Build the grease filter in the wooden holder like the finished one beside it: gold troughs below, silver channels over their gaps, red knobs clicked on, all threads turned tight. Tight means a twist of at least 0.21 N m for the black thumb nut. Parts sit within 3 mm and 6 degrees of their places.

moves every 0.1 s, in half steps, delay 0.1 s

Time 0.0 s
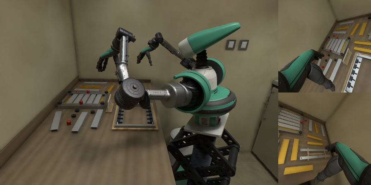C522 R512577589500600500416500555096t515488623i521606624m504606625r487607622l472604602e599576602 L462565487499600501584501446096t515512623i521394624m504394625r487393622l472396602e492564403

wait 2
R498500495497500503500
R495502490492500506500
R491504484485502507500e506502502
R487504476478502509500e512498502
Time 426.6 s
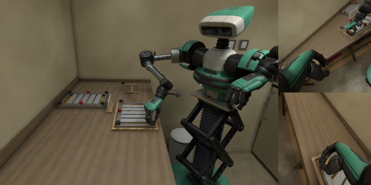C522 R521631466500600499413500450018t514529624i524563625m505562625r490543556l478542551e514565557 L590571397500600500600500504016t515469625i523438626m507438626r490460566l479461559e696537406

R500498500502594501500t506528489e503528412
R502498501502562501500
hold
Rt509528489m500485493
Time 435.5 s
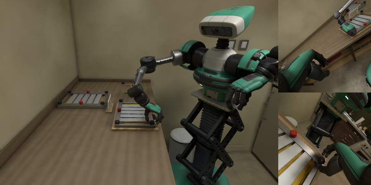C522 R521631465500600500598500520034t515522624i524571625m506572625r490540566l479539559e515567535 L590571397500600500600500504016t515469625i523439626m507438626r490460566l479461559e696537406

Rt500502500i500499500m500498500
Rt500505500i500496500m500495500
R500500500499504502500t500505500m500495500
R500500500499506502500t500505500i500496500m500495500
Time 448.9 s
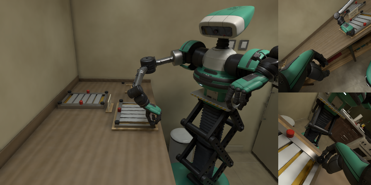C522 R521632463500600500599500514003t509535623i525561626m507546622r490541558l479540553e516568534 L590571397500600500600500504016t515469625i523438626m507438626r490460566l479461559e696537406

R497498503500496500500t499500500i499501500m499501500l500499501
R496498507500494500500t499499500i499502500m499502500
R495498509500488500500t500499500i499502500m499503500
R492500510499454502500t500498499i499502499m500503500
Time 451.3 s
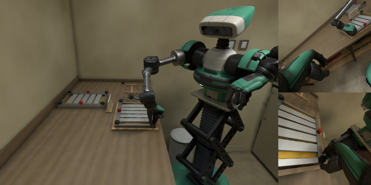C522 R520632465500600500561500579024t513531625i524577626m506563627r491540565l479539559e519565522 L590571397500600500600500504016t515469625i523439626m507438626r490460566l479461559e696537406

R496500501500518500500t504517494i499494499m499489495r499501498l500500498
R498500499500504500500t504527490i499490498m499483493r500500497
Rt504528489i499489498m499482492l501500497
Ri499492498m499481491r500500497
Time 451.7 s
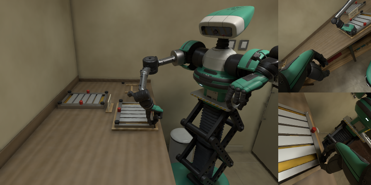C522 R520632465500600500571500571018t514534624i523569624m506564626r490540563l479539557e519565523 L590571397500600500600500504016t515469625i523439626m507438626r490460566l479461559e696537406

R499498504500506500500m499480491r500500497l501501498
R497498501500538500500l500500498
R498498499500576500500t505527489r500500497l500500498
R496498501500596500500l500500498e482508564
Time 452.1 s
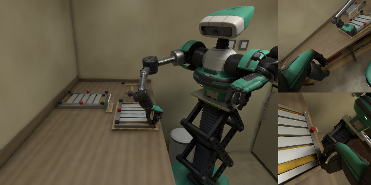C522 R520632465500600500581500558015t512535624i523569624m504561626r490540561l479540555e518567527 L590571397500600500600500504016t515469625i523439626m507438626r490460566l479461559e696537406

R495498502500594500500t507525490i499493498m501485493r500501497l500500498
R496496505500562500500t508525490i499491498l500501498
R499496508i499488497m501492497
Rt510522491i498487497r499501499l500501499
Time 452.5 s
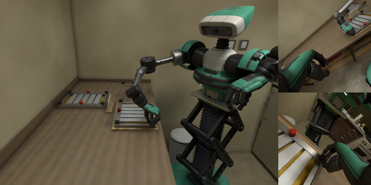C522 R519632464500600500600500509007t510540622i524570624m506553623r491541557l479541552e515568536 L590571397500600500600500504016t515469625i523439626m507438626r490460566l479461559e696537406

hold
Rt508517494i498490498m500494498
R499498508500498500500t503506498i499497499m500498499r501500500
R499498510500496500500t500500499i500501500m500501500
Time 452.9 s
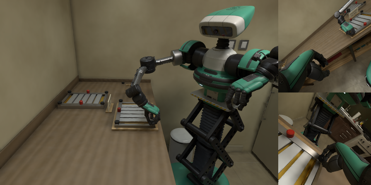C522 R519632464500600500600500509007t510539623i524570625m506553624r490541557l478541552e515568536 L590571397500600500600500504016t515469625i523439626m507438626r490460566l479461559e696537406

R501498511500494500500t500499500i500502500m500502500
R502498513502490501500t500499500i500502500m500502500
R505498516502464501500t501499500i500503500m500503500
R504498518502436501500t502493500i500506500m500510500r499499502l500499501e505488460
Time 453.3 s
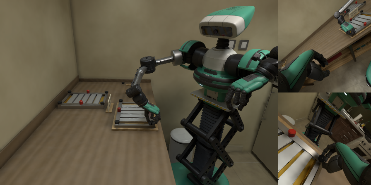C522 R519632464499600499598501520012t509536623i524572625m505553623r491541557l479541552e516568534 L590571396500600500600500504016t515469625i523439626m507438626r490460566l479461559e696537406

R504498518503420499500t504484500i500509500m501521501l500500503
R502498518502416501500t505484501i500507501m502526503r499499506l500499503
R502496520502416501500t504490501i500503501m502529504r500500504
R501496511500416500500t502497501i500499501m502517502r500500503l501498503e510480463
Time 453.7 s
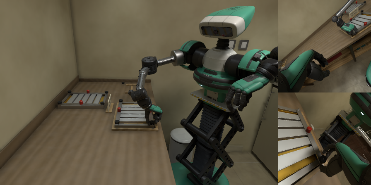C522 R520632466500600500572501569043t514521624i524581625m507576624r490540562l478540555e518566525 L590571397500600500600500504016t515469625i523439626m507438626r490460566l479461559e696537406

R502500501500416500500i500496500m500499501r500500502l501498503e509464461
R501500496500422500500i500496500m500492501r500500502
R501500496502450501500i500495500m499491500r500500502l500500502
Rr500500502
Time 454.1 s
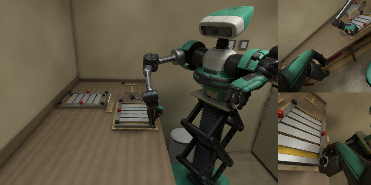C522 R520632466500600500529500596040t514521624i524577626m507574626r490540564l479538558e519560520 L590571397500600500600500504016t515469625i523439626m507438626r490460566l479461559e696537406

Ri500497500r500500502
Ri500497500m500499500l500500501
Rt501502500i500496500m500497500
R499498497t501505500i500494500m500495500
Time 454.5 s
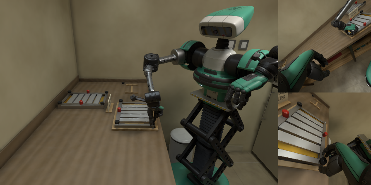C522 R520632467500600500528500596036t515521624i524573626m506572625r490540566l479538559e519560519 L590571397500600500600500504016t515469625i523439626m507438626r490460566l479461559e696537406

R498498495500502500500i500494500m500495500
R497498497500504500500t500505500i500494500m500495500
R500498500500506500500t500505500i500494500m500495500
R499498502498506499500i500494500m500495500
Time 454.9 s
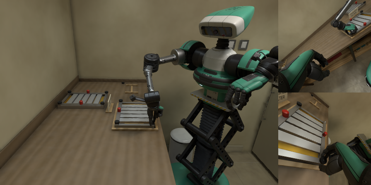C522 R520631466500600501530500595024t515527625i524565626m506566625r490540566l479538559e520561519 L590571397500600500600500504016t515469625i523439626m507438626r490460566l479461559e696537406

R500500500498506499500t500505500i500494500m500499500
R500500500500510500500t500501499i499498499m500499499
R501500498500516500500t501512497i499494498m500494498r500500499l500501499e500496500
R500500500500530500500t502521493i498490496m500489496r500500497l501501498
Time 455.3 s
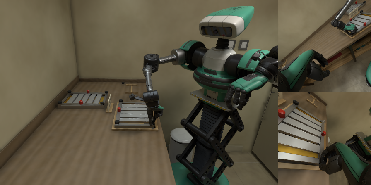C522 R520631466500600500537500593021t515528624i524563626m506566625r490540566l478539559e519561519 L590571397500600500600500504016t515469625i523439626m507438626r490460566l479461559e696537406

R500498500500542500500l501501497
R500498500500532500500m499488495r500500497
Rt506522492i498489496m499486494r500500497l501500498
R503498499t508525491m499485494r500500497l500500498
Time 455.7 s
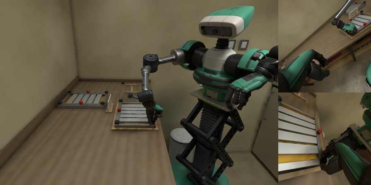C522 R519631466500600500555500584018t512530624i524561625m507566626r490540562l479540556e519562521 L590571397500600500600500504016t515469625i523439626m507438626r490460566l479461559e696537406

Rt508526490i497488496m499484493r500500497l500500498
R501498498500506500500r500500497l500500498
R500498500500534500500t508526490l500501498
R499498502500560500500r500501497l500501498
R500498500500550500500e492504525
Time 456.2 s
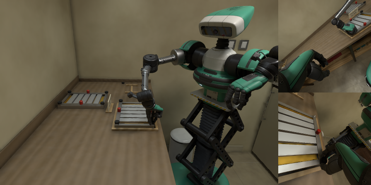C522 R519631466500600500566500575017t510531624i524561625m507566626r490540559l479540553e518563524 L590571397500600500600500504016t515469625i523439626m507438626r490460566l479461559e696537406

Rt513526490l500501498
hold
Rt517526490m499483493r499501499l500501499
R503498499498504499500
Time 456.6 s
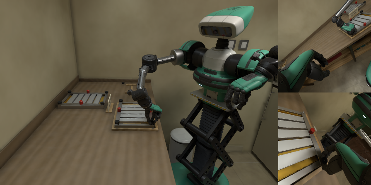C522 R519632467500600501577500564017t507531623i524559625m507566626r491541557l478541551e517563525 L590571397500600500600500504016t515469625i523439626m507438626r490460566l479461559e696537406

R502498501498520499500t518526490r499502499
R501498503500534500500
R500498500500526500500t519527489m498483492
R500498500500512500500
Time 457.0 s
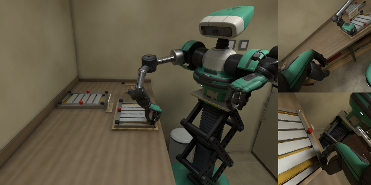C522 R519632467500600500585500553017t508531623i524559625m507566626r490542556l478542551e517564528 L590571397500600500600500504016t515469625i523438626m507438626r490460566l479461559e696537406

hold
Rt520527489
Rt515521493i498492497m500487495
Rt505507499i499497499m500496499
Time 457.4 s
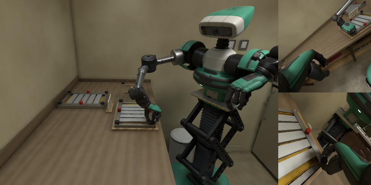C522 R519632467500600500586500551017t509531624i524560625m505566625r490543556l478542551e517564528 L590571397500600500600500504016t515469625i523439626m507438626r490460566l479461559e696537406

Rt499500500i500501500m500501500
Rt500499500m500501500
Rt501498500i500502500m500502500
Rt501498500i500503500m500502500
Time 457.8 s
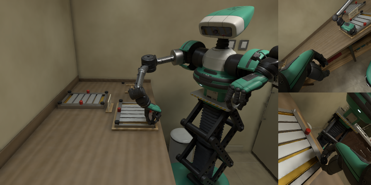C522 R519631467500600500586500551020t507529624i525561625m505568626r490543556l478542551e516564528 L590571397500600500600500504016t515469625i523439626m507438626r490460566l479461559e696537406

Rt502494500i500508500m500505500r500499501l500499501
Rt504491500i500513500m501508499r501497503
Rt505493501i499512500m501505500r500498506l501498505
Rt505496500i499506500m501501499l501499504
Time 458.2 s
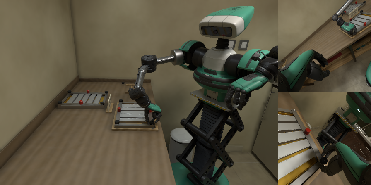C522 R519631467500600500586500550035t510522624i525571625m505574625r490540558l478541552e516564528 L590571397500600500600500504016t515469625i523439626m507438626r490460566l479461559e696537406

Rt503499500i499501500m501498500r500500503l501498504
Rr500500502l501498503
R500498500t501500500i500499500r500500502
R500494500r500500502l500500502
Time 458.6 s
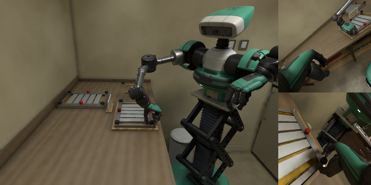C522 R519631467500600500586500550039t514520624i524574625m506573625r490540562l479538557e516564528 L590571397500600500600500504016t515469625i523439626m507438626r490460566l479461559e696537406

R499486502r500500502
R498478512498506499500r500500502
R493470527498516499500r500500502l500501501
R483468555498530499500e481480580
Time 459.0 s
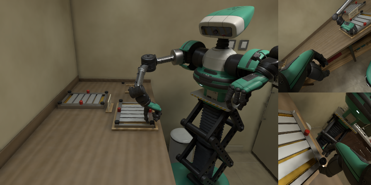C522 R519628468500600500588500548038t515520624i524574625m507573625r490540565l479539558e515562533 L590571397500600500600500504016t515469625i523439626m507438626r490460566l479461559e696537406

R474470582496544499500l500500501e482480614
R468478605494558498500e493484650
R466482617494566498500e510488662
R466484624494568498500e530490665
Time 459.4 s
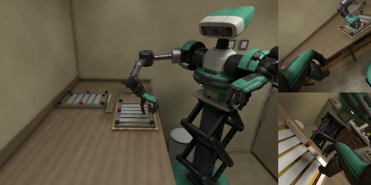C522 R514623486499600496599501516038t515520624i524574625m507573625r490540566l478539559e514558561 L590571397500600500600500504016t515469625i523439626m507438626r490460566l479461559e696537406

R466484624494568498500e549490659
R466486624496570499500e564486647
R467488622496570501500
R467490622496568501500
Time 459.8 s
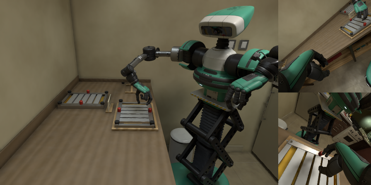C522 R507620511497600493594500467038t515520624i524574625m507573625r490540566l478539559e526556592 L590571397500600500600500504016t515469625i523439626m507438626r490460566l479461559e696537406

R464492623495568502500
R464494623497570503500
R466498624497570503500
R467498622497568503500
